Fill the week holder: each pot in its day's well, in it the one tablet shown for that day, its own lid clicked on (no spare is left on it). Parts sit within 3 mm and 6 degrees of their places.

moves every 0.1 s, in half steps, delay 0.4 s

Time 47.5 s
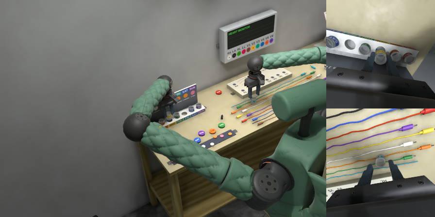C537 R597808658500600499412500453045e723753656 L471807630500600499412500453031e449722508

R501530498e491498505 L502526496
R499526497502500501483 L499530497
R499514497 L499522497
L502510496500500500511
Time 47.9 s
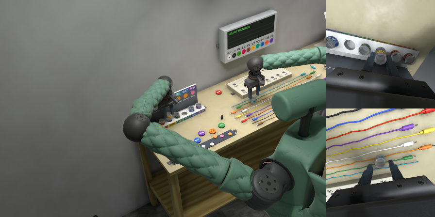C537 R597811658500600499412500453045e723754656 L471809630500600499412500453031e448723508

L502502496
hold
R501500498500500500495
R501496498
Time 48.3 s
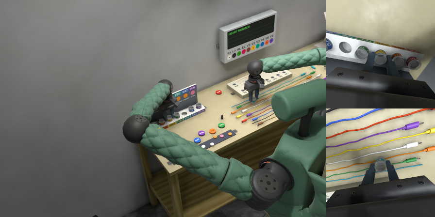C537 R597814658500600500412500453031e723754656 L471814630500600499412500453031e448726509

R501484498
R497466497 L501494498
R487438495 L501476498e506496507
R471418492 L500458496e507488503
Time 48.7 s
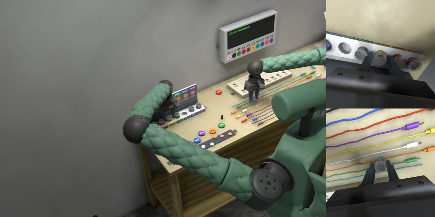C537 R597814658500600500412500453031e723754656 L471814629500600499412499453042e448726509

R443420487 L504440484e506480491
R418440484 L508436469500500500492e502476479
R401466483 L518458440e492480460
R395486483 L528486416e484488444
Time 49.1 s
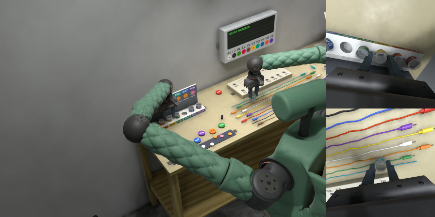C537 R595806658500600500412500453031e723753656 L472812630500600499412499453042e448725509

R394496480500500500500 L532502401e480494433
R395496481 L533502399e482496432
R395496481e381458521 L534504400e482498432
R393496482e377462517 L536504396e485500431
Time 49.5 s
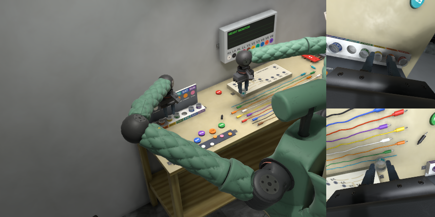C537 R575796655500600500412500453031e701736663 L475802619500600499412499453034e447718498

R391496481e376468512 L534504395e485500431
R393498482e377478510 L533506397e487504430
R394498480e379482505 L534508401e486508434
R395498481e381486501 L533516403e487514436
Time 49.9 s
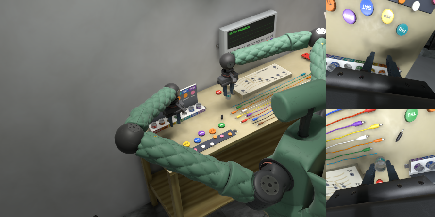C537 R554796651501600500412501453031e678726667 L482803598499600500412499453034e444716482

R393496482e380490499 L529530413e487518447
R393496482e379496494 L524540425e487524462
R395498483e385500492 L516538455e489524485
R397500482e387502486 L508534480e488522502
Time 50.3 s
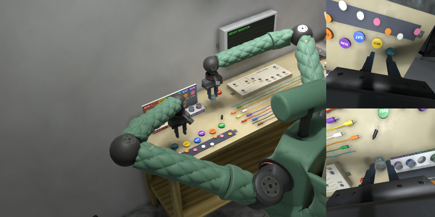C537 R531796648501600500412501453031e654721667 L489806578500600500412500453034e442716466

R403502484e391506486 L505522493e494514510
R415508487e405512485 L503510499500500500500
R437522490 L503500499
R462534493
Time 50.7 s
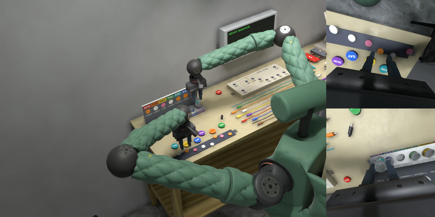C537 R511796644501600500412501453031e637720666 L492813568500600500412500453034e440719460

R484534498
R496528498
R501520498
R503516499
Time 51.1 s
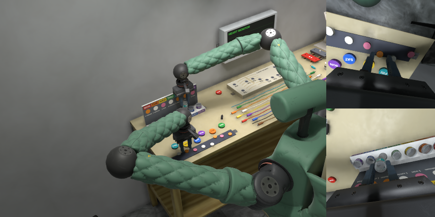C537 R495800642501600500412501453031e619720663 L492816567500600500412500453034e440720460

R502508501
R502504501
hold
hold
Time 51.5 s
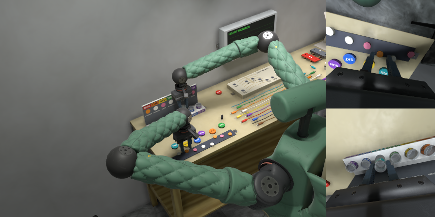C537 R493806641500600500412500453031e615724663 L492816567500600500412500453034e440720460

hold
hold
hold
R504496500 L504498502
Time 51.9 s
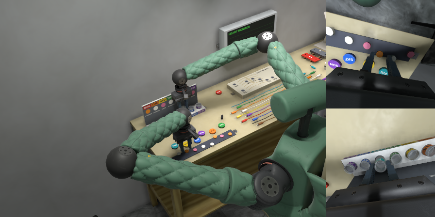C537 R493807641500600500412500453031e615725663 L492816567500600500412500453034e440720460

R506498502 L506498502
R506498502
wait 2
R503502499 L504506500
R502512501e487512501 L504514500
R502522501e485512500 L504518502
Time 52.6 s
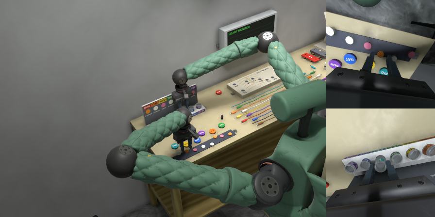C537 R493807642500600500412500453031e615725664 L493816567500600500412500453034e440720461

R502526501 L502516501500500500483
R503520499 L503510499
R503510499500500500511
hold
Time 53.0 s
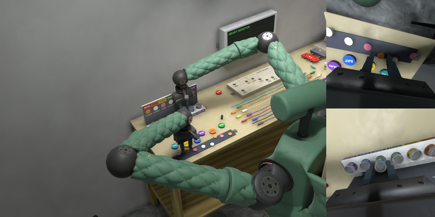C537 R493810642501600500412500453031e615725664 L493819568500600500412500453034e439721462

L503498499500500500496
hold
L502496501
L502482501
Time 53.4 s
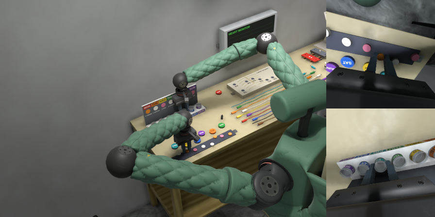C537 R493813642501600500412501453040e614726664 L493820567500600500412500453020e439722462

R504494500 L500462504
R504478500 L489438517e508480501
R505458498 L473426534e510476508
R508440490 L453438557e507486526
R517436479500498500491 L439460575e503500546
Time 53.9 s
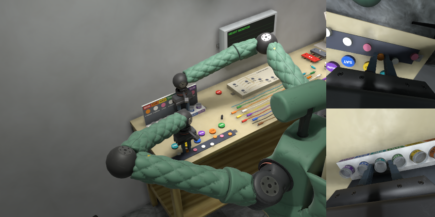C537 R493813642501600500412501453042e614726664 L493818568500600499412500453020e439722462

R536458454500494500500 L430482586e499510560
R554488431500492500500 L429494585e499516566
R562504417500490500500 L429498583e500518569
R564504416500488500500 L429498583e501520572
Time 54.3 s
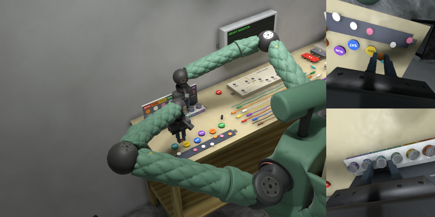C537 R495804641500600500412500452042e616723663 L485806576501600499412500453020e441717462

R564504416498488499500 L429498583e502522574
R564504416498488499500 L429498585e503524577
R563504415500486500500 L432502582e505528578
R563506413500486500500 L439504576e507530574
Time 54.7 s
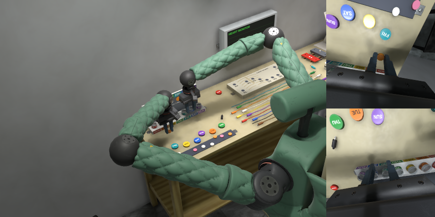C537 R505802627500600501415501447033e622719663 L470805594501600499412500453020e441718473

R563510413498488499500 L453508557e506528561
R561516419498488499500 L471510534e502524542
R553528429498490499500 L487514516e501518529
R545542438500492500500 L496514505e499518519
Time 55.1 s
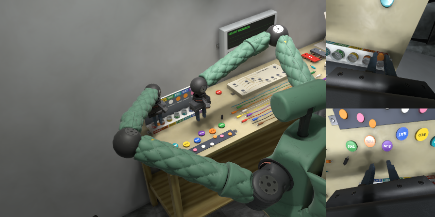C537 R518804609500600501421501439033e627716663 L455805611501600499412500453020e442722486

R528542464500494500500 L500510500
R514534482
R504520495498498499500 L503500499
R503510497
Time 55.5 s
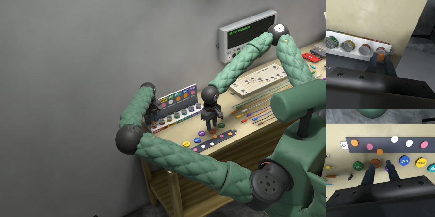C537 R530809594500600500426500433033e628715662 L450808618500600500412500453020e443725494

R503502499
hold
hold
hold
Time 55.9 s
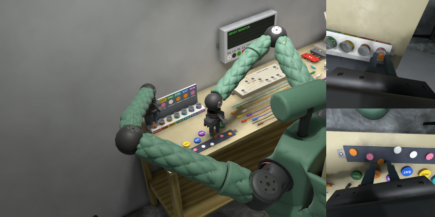C537 R532815590501600500427500431033e625718663 L450810618500600499412500453020e443726494

hold
R501498498
hold
R501498498
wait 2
R501506498 L501498498500500500515
R501514498
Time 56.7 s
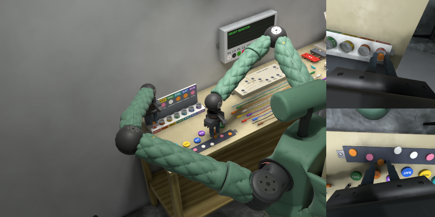C537 R532816590501600500427500431033e625718663 L450810618500600499412500453020e442726494

R503520499
R503518499
R503510499
L503496499
hold
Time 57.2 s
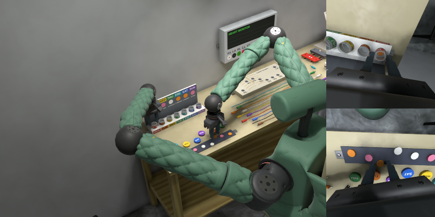C537 R532818590501600500427500431033e624719664 L449810618500600499412500453035e442726494

R501498498500500500484
hold
hold
R503496499499500502496
hold
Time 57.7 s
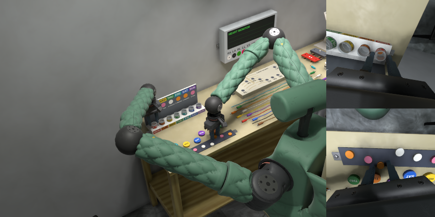C537 R532820590501600500427500431033e623720664 L449810618500600499412500453035e442726494

hold
hold
hold
hold
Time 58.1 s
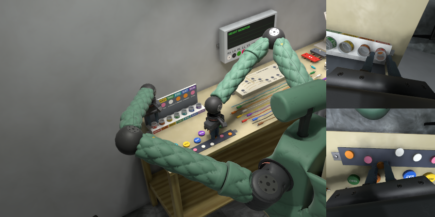C537 R532820590500600500427500431019e624720664 L449810618500600499412500453035e442726494

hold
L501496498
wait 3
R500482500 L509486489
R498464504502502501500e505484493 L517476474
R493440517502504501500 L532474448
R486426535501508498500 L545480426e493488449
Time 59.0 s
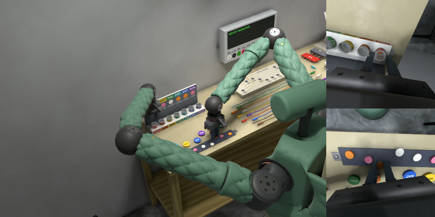C537 R532820590500600499427500431019e624720664 L449810618500600499412500453035e442726494

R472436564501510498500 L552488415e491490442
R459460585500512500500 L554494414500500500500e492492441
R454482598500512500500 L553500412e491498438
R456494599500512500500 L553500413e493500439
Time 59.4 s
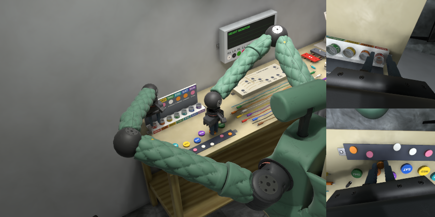C537 R531812592500600500426500433020e626716663 L454806611500600500412500453035e442724489

R456498599502514501500 L555498412e494502441
R456498599502514501500 L555496412e494504441
R456498599502514501500 L556502410e495506444
R455500600502512501500 L553510412e494510446
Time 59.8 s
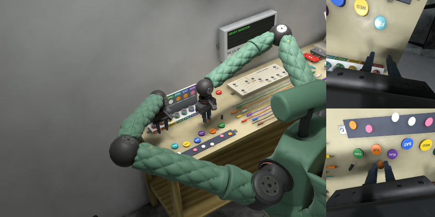C537 R521804613501600499420500440019e632717664 L466806590500600500412500453035e440720470

R458502593502510501500 L546526424e493516458
R461504586501508503500 L538536438e492520471
R471508561501506503500 L526536463
R483512541 L514530482
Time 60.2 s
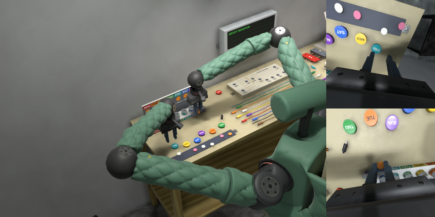C537 R513805631501600500415501447019e631720665 L476806575500600500412500453035e440720459

R495514517500502500500 L504520495
R500514506 L503510497
R503508499 L503502499
R503504499
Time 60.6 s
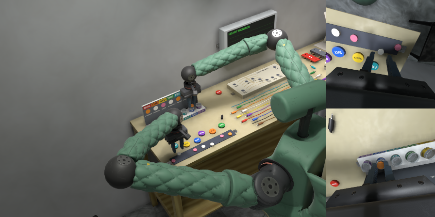C537 R505806646500600500412500452019e628724666 L482813564500600500412500453035e439722451

R503500499
hold
hold
hold
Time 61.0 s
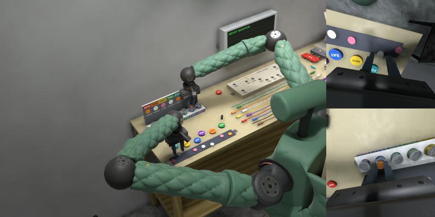C537 R504809648500600500412500453019e627726667 L482816563500600500412500453035e438724451

R503498499500500500515 L503506499
L504514500
L502518501
L502516501
L503510499
R503496499
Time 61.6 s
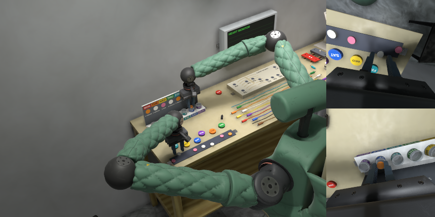C537 R504809648500600500412500453019e627726667 L482817563500600500412500453035e438725451

hold
L502498501500500500482
L502498501
hold
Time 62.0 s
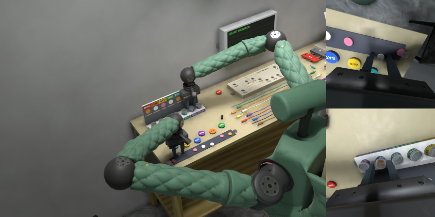C537 R504809648501600500412500453034e627726667 L483820563500600500412500453035e437726452

L503496499
hold
L503496499500500500496
hold
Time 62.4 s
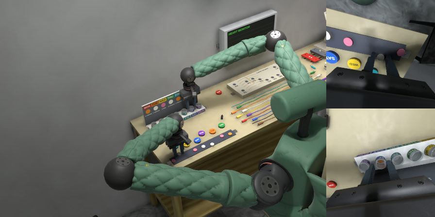C537 R504809648500600500412500453034e627726667 L482821563500600500412500453020e437726452

hold
R510484491 L502480501e503492508
R522472477500504500500 L502462505e506484507
R546472452502508501500e521480496 L504436523e509474521
R564484427500514500500e531478498 L503424546e511468541
R575494416500516500500e535484499 L504440575
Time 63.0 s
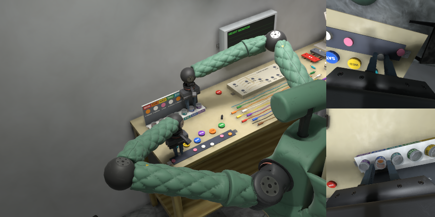C537 R505809648501600500412500453034e627726667 L483820563501600500412500453020e437726452

R575498416500518500500e535486499 L503464598
R579498413498520499500e534484496 L502484613
R576498414498522499500e529488497 L502494613
R575496412500522500500e528486496 L502498611
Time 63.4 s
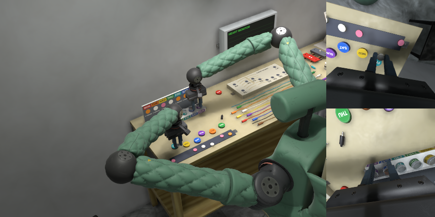C537 R514805636500600500409500459034e633721666 L483808570501600500412500453020e440720454

R577496411500522500500e524486495 L502496611
R577500411498522499500e522484494 L502496611
R577508412498520499500e514486493 L502498613
R569522420498518499500e503494497 L501500608
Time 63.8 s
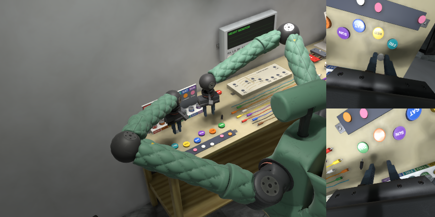C537 R530805619500600500404500473034e642716665 L482805593501600499412500453020e442716475

R559534429498514499500e493502501 L500500600
R539540453498510499500 L500502584
R519536475500506500500 L499504566
R506524490 L499508545
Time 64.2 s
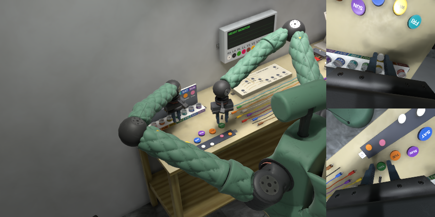C537 R547807599500600500401500489034e648711663 L483805619501600499412500453020e448717502

R500512494 L500510526
L500512511
L500512500
L500508496
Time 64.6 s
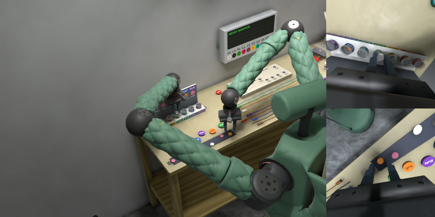C537 R553815593500600500400500494034e646712663 L483806633501600499412500453020e452720513

L500504496
hold
hold
hold
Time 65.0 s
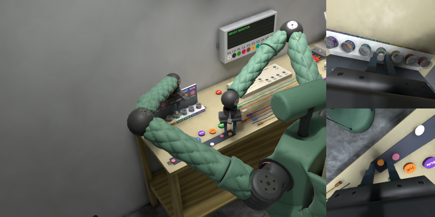C537 R553816593500600500400500494034e645713663 L483809636500600500412500453020e453723516

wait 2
L499496497
R500498496
hold
R499496497
R499496497
R499498497 L500498496500500500515
R500506496
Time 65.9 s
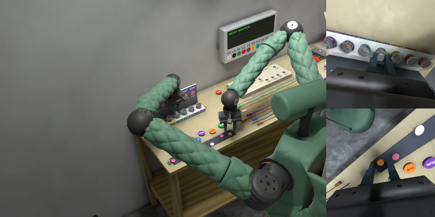C537 R553816593500600500400500494034e645713663 L482809636500600500412500453020e452723516

R502514496
R502518496
R501518498 L501496498
R499510497
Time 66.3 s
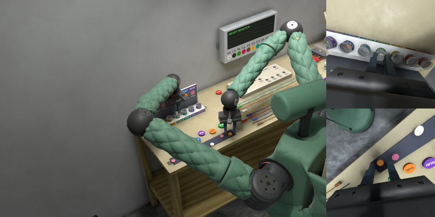C537 R553816593500600500400500494034e645713664 L482809636500600499412500453033e452723516

hold
hold
R501498498500500500482
R501498498
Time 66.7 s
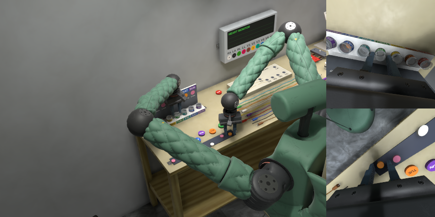C537 R553819593500600500400500494034e643714664 L482810636500600499412500453035e452723516

hold
hold
hold
hold
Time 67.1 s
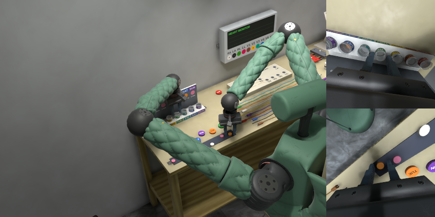C537 R553820593500600500400500494034e643715664 L482809636500600499412500453035e452723516

R499498497500500500496
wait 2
R501480498 L498486484502498501500
R498462499e507488494 L496474466502494501500e496488479
R483438510500494500500e512480492 L494472435500488500500e488484454
R466426525501490498500 L492482408500482500500e478486433
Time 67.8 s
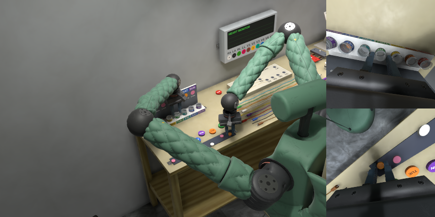C537 R553820593500600500400500494020e643715664 L482809636500600499412500453035e452723516

R443438544501486498500 L489492394500478500500e472490420
R425460558500484500500 L489496390500476500500e474492416
R416482569500482500500 L489498390498474499500e475494412
R415496571502482501500 L490498392498474499500e478496411
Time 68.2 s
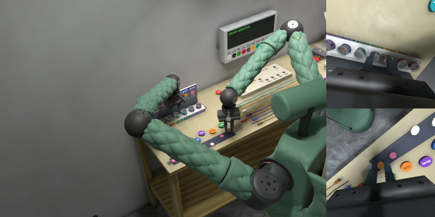C537 R550811595500600499400500491020e645712663 L482806627500600500415500447035e451719510

R417498570502482501500 L492498393500472500500e482496411
R416498567501482503500 L492496393500472500500e484500412
R418498568501480503500 L493496391498472499500e486504408
R416498569502480501500 L492496393498472499500e488506407
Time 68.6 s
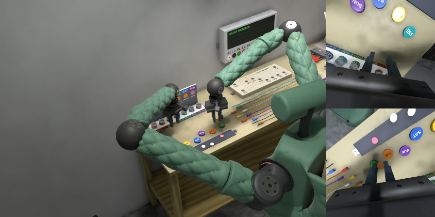C537 R533805609501600499402501478020e640713663 L479806601500600500427500431035e445715485

R417500570502482501500 L491500395500472500500e491512406
R418500568502484501500 L491502395500474500500e484538403
R420502569501486503500 L492510397498478499500e476562404
R428504559501488503500 L492518413498482499500
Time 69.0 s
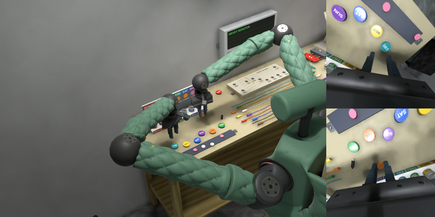C537 R517804622501600499406500466020e633716664 L478805582500600500441500419035e443714468

R446508547502490501500 L497528432498484499500
R466512531502494501500 L500532452500488500500
R488512514 L502530475499494502500
R498514504 L503524488499496502500e488530502
